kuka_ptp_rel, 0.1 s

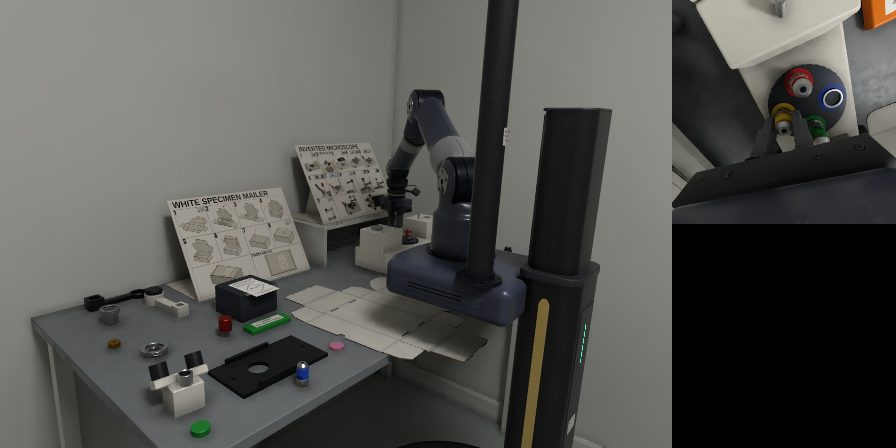R joints 39 66 57 0 57 56, 514 -372 867, -1 0 -100, -100 10 1, 24. Torso joints 571. Base. Camera -442 996 1265, 66 -72 -22, -74 -68 2

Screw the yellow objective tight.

PTP_REL {A1 -0.16, A2 -0.11, A3 0.25, A4 -0.50, A5 -0.33, A6 12.37}
GRIP(17.8)
